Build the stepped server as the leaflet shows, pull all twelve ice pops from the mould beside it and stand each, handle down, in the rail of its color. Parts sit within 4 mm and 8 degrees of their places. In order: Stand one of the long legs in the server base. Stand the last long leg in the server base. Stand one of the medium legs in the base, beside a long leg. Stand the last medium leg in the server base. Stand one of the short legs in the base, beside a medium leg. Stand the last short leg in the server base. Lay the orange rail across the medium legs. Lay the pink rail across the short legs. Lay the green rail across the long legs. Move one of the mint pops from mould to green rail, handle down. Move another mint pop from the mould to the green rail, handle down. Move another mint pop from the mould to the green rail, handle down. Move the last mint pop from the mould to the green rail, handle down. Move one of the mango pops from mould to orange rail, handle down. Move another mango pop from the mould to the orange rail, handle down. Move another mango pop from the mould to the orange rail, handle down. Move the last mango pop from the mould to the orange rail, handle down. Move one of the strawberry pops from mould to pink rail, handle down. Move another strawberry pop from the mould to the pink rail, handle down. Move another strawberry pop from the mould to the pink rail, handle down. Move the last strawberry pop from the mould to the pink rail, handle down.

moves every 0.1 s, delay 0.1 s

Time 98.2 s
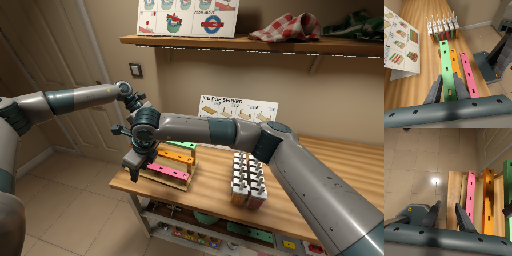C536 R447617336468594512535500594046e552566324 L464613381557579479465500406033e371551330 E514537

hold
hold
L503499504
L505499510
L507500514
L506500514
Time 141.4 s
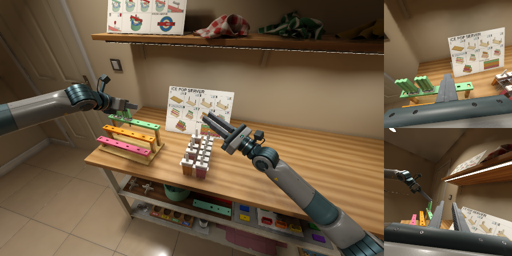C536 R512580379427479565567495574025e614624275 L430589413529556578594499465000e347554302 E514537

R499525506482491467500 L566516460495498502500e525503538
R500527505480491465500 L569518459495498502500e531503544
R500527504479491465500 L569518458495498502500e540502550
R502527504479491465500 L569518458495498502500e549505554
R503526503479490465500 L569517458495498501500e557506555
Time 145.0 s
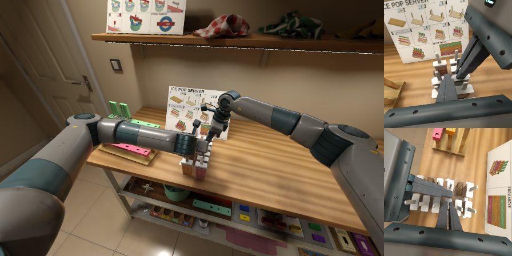C536 R514626385470595509527500596004e593564317 L505628388520568571596500473000e408574349 E514537

hold
R500501500499500501500
hold
R500500499
hold
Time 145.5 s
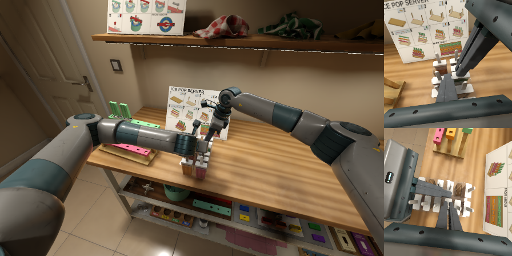C536 R514623385470595508527500596004e592563318 L506628388520568571596500473000e408574349 E514537

R501498499 L498515498
R501491499
R501480499 L498513498
R500461499 L499508498
R500446499 L499501498
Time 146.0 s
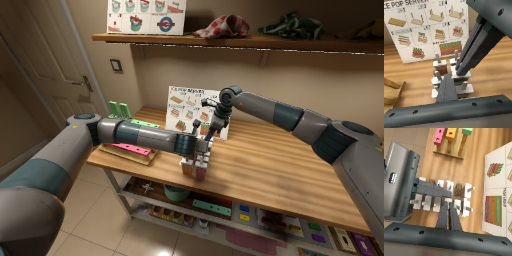C536 R514621385470595508527500596004e593561318 L505628388520568571596500473000e408574349 E514537

R500441499 L498492495
R500445499 L497482489e500484503
R500453499501500503500 L494467476
R499459498503501507500 L492457463499500500500
R498465500507503516500 L490456459499500499500
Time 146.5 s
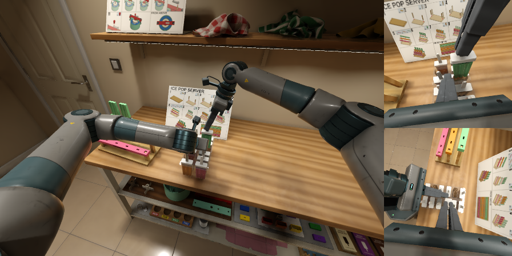C536 R514598384469595508527500596004e592548317 L504623384519570569596500473000e408569349 E514537

R497470502510505525500 L490460464498499497500
R497473505513507533500 L491469482495499491500
R497474506514508537500 L492478501492499483500e457496483
R497473506515508539500 L492484521489500474500e439503472
R496471504515508540500 L490485532486500467540
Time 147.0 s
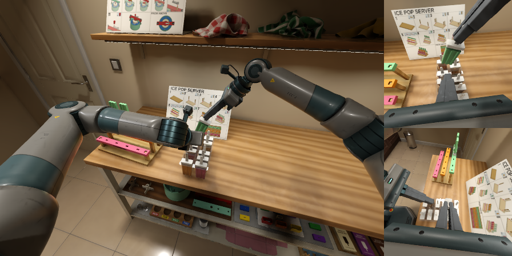C536 R512585386440576525535497594004e608558310 L500608373526571565596490474000e400563348 E514537

R497471504516508540500 L487479536485500463540
R499470504516509541500 L486467534485500460540
R502469504516509541500 L484451527486500460524e444500458
R504470503516508540500 L484438519487500459500e453495461
R505470502516508539500 L486431513488500460500
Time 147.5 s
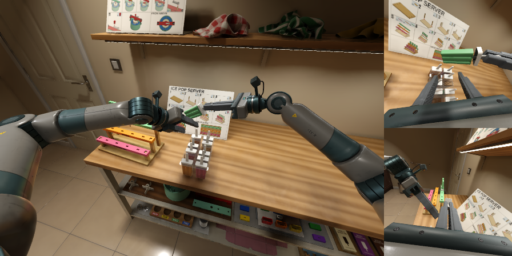C536 R511573389414523546547500588004e620587296 L495598387561562550577439482065e373566331 E514537

R505473502514508536500 L489433508487499460500
R506480502511507528500 L494439506487500460500
R505486501508505520500 L498446504487500461500
L503456504489500466500
R501496499502501505500 L508467505492499473500
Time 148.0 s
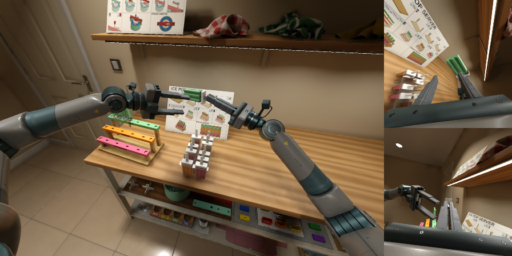C536 R514563390420474554555507583004e607617287 L491571391587526541529404499065e361566320 E514537

L514480505495500483500
R501499498500500501500 L517491505
L514497503
Le506498507
hold
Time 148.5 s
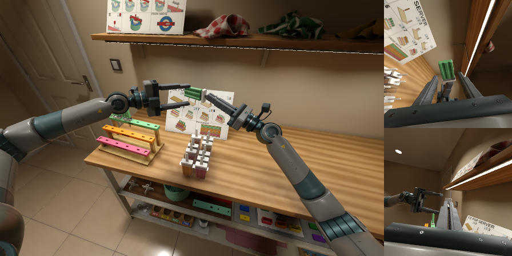C536 R514562390422470555555509583004e604620286 L495563394592507539505400507065e363570321 E514537

R500498498
hold
L502499498
L506500500
L511500502499499500500
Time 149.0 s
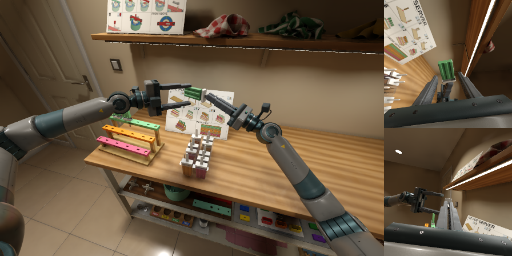C536 R514562390422470555555509583004e604620287 L496563394592507540505400507065e363569322 E514537

L520501506
L526501508499499501500
L526502508
L520501506
L511500503
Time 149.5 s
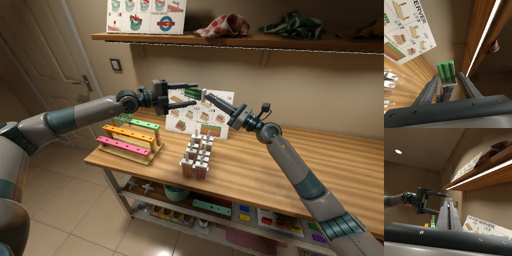C536 R514562390422470555555509583004e604620286 L503563397591508540505400508065e369568327 E514537

hold
hold
L501499498500500500492
L502499498
hold
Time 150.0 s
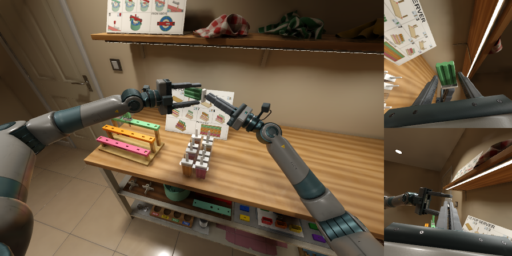C536 R514562390422470555555509583004e604620287 L506564398591508540505400508060e371569329 E514537

hold
hold
L501498498500500500486
hold
L502499498
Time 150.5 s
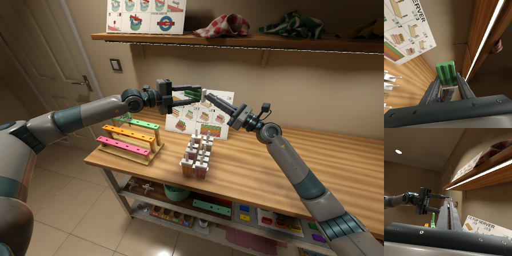C536 R514562390422470555555509583004e604620286 L506564398591508540505401509046e371569329 E514537

hold
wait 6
L502499497
hold
hold
hold
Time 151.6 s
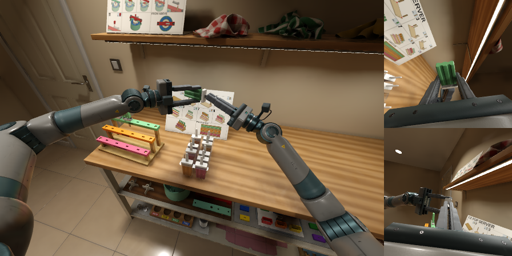C536 R514562390422470555555509583004e604620286 L506564398591508540505401509046e371569329 E514537

R500498499500500500521 L502499498
L501499498
R499499500 L500498499
R500499499 L498498500
R507499494 L494498503
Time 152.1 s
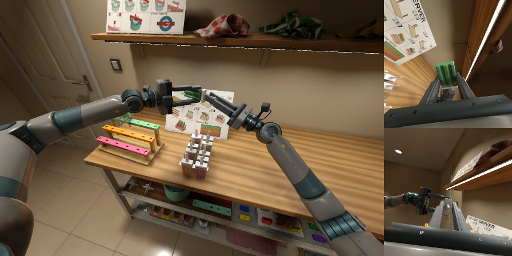C536 R513562390422470555555509583025e604619287 L506564398591508540505401509046e371569329 E514537

R516499488 L487499506501500501500
R522499485 L474502511504499506500
R521498484 L460507515508499513500
R514498489 L446514517513499522500
R507498493 L436520518517498530500
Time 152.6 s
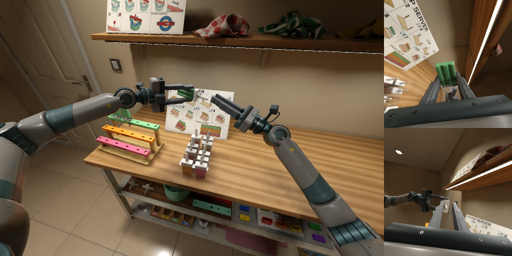C536 R520562386422470555555509583025e608620283 L496565403590514542514401503046e367568326 E514537

L431523517520498535500
L428523518521497538500
L428523517521497538500e482479482
L428522518521497538500
L427521518521497538500
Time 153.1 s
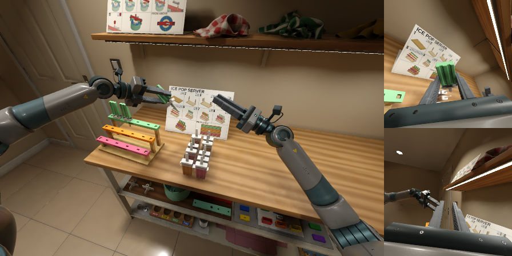C536 R521562385422470555555509583025e610620282 L466575412573543553561424477046e358562317 E514537

L426520518521497538500
L426520518521497538500
L428519518520497537500
L436520516518497533500
L447521513515498527500e492501487
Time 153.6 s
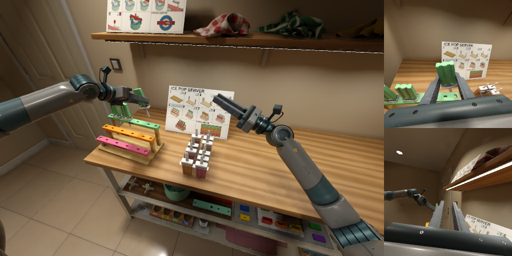C536 R521561386422470555555509583025e610620282 L434584420543556571590477464046e351558309 E514537

L466522508510498518500e495502492
L484520503505499509500
L496514499
hold
hold
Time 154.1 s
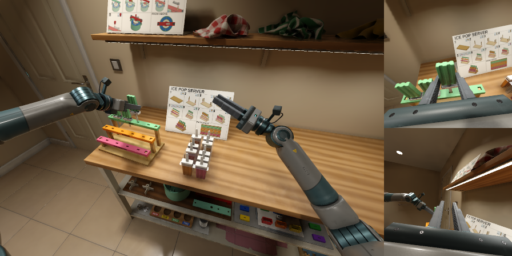C536 R521562386422470555555509583025e610621281 L423594424530554578593500464046e349559305 E514537

hold
hold
hold
L501498499
L501497500
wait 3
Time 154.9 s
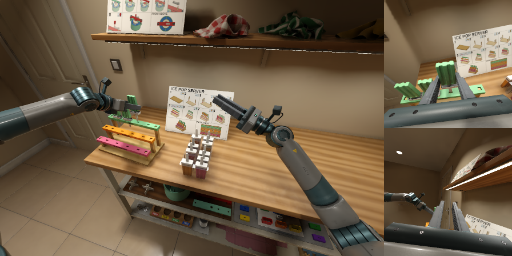C536 R521562386422470555555509583025e610621281 L423594424530555578593500464046e349559305 E514537

L500502499501500500500
L500505500
L499508500
L500508499
hold
L501502498
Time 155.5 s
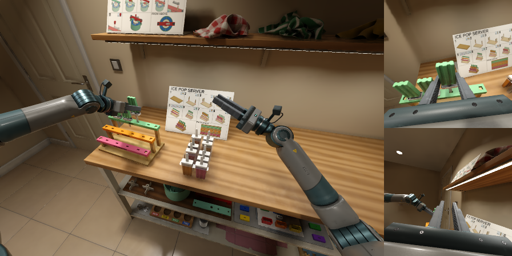C536 R521562386422470555555509583025e610621281 L422596424530554579593500464046e349560305 E514537

hold
hold
hold
L501505499
L501512499
L501522498
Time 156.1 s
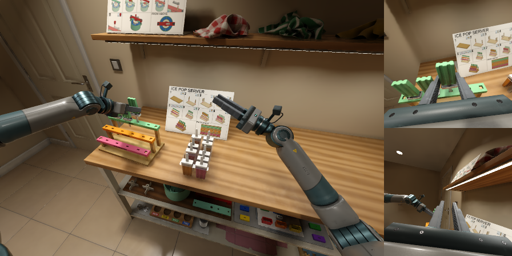C536 R521562386422470555555509583025e610621281 L422597424530554579593500464046e349560305 E514537

L501527498
L501524498
L501518498
L501508498
L501503498
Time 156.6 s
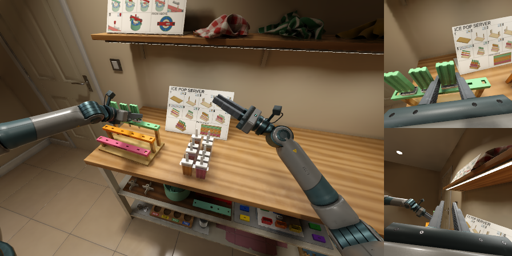C536 R521562386422470555555509583025e610621281 L423607424530554579593500464046e349563305 E514537

hold
hold
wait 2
L501498498500500500514
hold
L500497497
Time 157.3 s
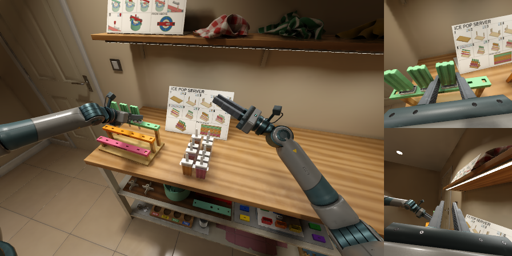C536 R521562386422470555555509583025e610621282 L423609424530554579593500464061e349564305 E514537

L500496496
L498493492
L496488487
L493479479
L492469475
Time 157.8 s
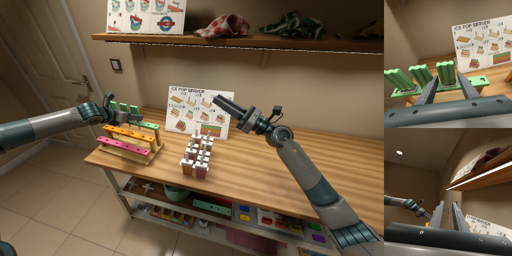C536 R521562386422470555555509583025e610621281 L422607422530554579593500464060e348563303 E514537

L494459479
L497454488
L500458495
L501467499
L501480499
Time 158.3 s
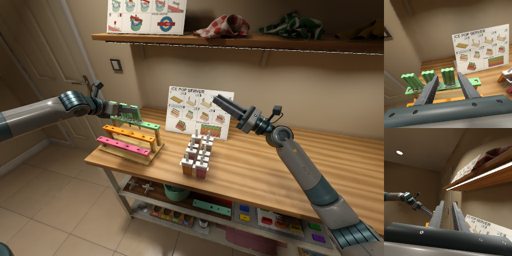C536 R521562386422470555555509583025e610621282 L419591416530554579593500464060e344558297 E514537

hold
hold
hold
hold
hold
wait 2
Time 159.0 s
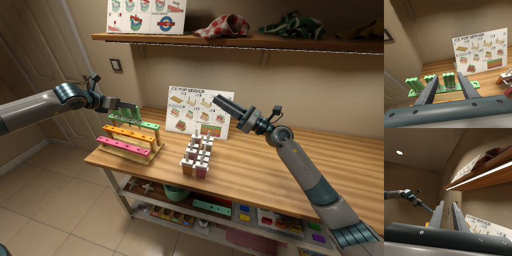C536 R521562386422470555555509583025e610621282 L419587416530554579593500464060e344557297 E514537

L501499499
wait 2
R501497499 L501496499e501496503
R501491499e497493501 L501490498e501489502
R501481498e497484501 L501480498e501481502
R501472498e499475502 L501472498e501476502
R500466497e501469503 L501467498e501473503
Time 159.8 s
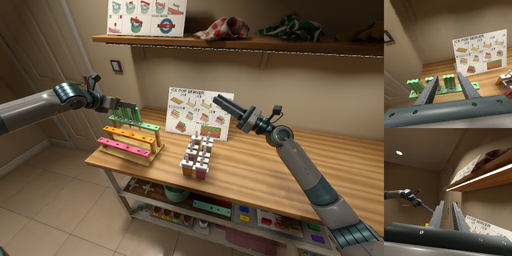C536 R521562386422470555555509583025e610622281 L419586416530554579593500464060e344557297 E514537

R500467498e500469503 L501467498e501473503
R501469498e499471502 L501469499e501473503
R501473499e497475501 L501473499e501473502
R501479499e495480499 L501479499e501475502
Re495488499
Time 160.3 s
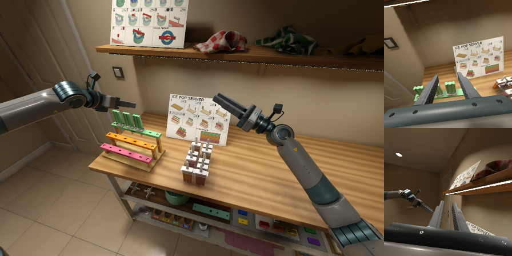C536 R521561386422470555555509583025e610621282 L419585416530554579593500464060e344557297 E514537

R501495498
hold
hold
hold
hold
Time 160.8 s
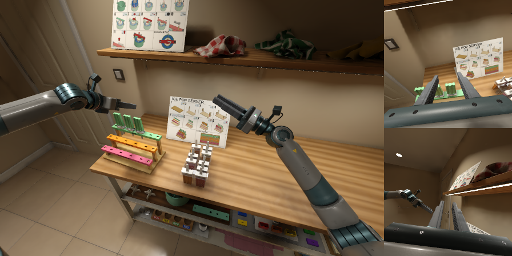C536 R521562386422470555555509583025e610621281 L419587416530554579593500464060e344556297 E514537

R499506497499499496500 L507502495497501499460
R496515496497498491500 L514508491492502498460
R492532494494495482500 L529519484484503496460
R489547492490492474500 L543529478477504494479
R487562490487490466500 L555538471471505492500
R487569489486490462500 L562542466468506492500
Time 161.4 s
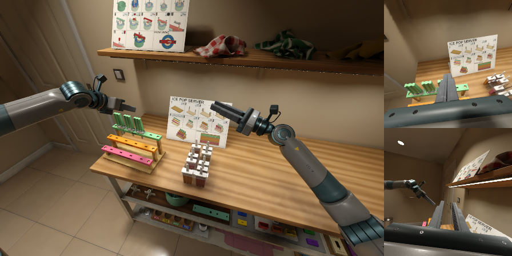C536 R518571384416487552552505585025e617613283 L427593412535564569592491462000e347557302 E514537

R488572488486490460500 L564541462469504495500
R490572487485489459500 L563538459473501500500
R492572487485489459500 L560533457479497508500e540504547
R493571486485489459500 L558529455486494514500e546500549
R495569486486490461500 L556524454494491520500
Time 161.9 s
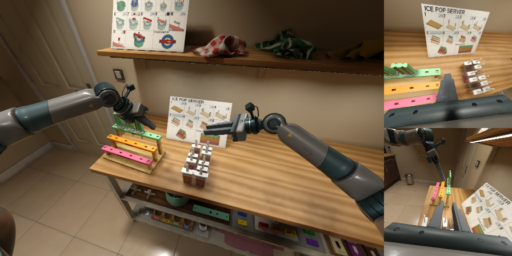C536 R512602380418546535538498592025e622591293 L453610396540585536590471468000e360561319 E514537

R497565487487492465500 L555520454500490522500
R498552490491494476500 L557518456505492520500
R499537494495497487500 L560518459509495515500
R501520497 L564519464513500507500
L565519468515504501500e562521528
